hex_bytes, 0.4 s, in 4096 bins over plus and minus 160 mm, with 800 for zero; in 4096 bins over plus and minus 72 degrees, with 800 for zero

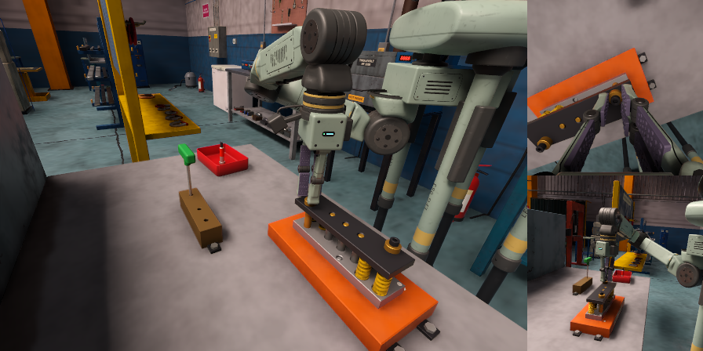R 95 232 405, 0 100 0, -9 0 100, 18. Base. Camera 364, 1 45 89, 100 -3 0

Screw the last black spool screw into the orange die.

7FA7FD8028067FF2A8DA6800800800
